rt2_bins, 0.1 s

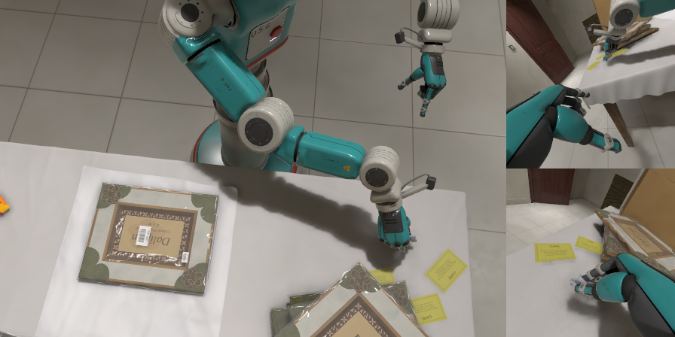R 552 -42 32, 36 35 -87, 72 -70 1, 0, tips 10 22 84, 11 36 83, 4 29 49, -7 26 44, -14 26 40. L 360 151 66, 3 -50 -87, -95 26 -17, 46, tips 10 7 81, 10 -69 82, 4 -29 50, -7 -26 44, -14 -25 40. Camera 548 -388 849, -31 24 -92, 62 79 0

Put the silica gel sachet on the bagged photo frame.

0 128 128 128 128 128 128 255 129 128 127 128 128 128 128 128 128 128 128 128 128 128 128 128 128 128 128 128 128 68 128 128 128 128 128 128 128 128 128 128 128 128 128 128 128
